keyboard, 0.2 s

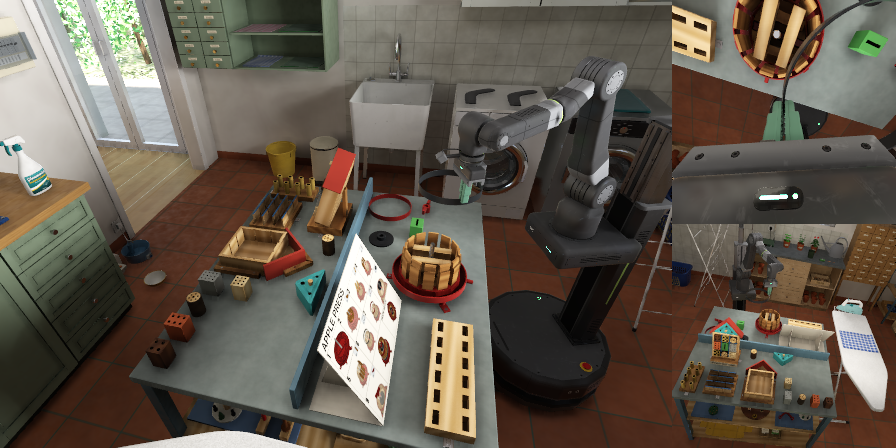R 362 646 995, 0 100 0, -16 0 99, 3. Base. Camera 979, -2 59 81, 100 4 0

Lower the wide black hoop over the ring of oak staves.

> a21 f30 s37 x3
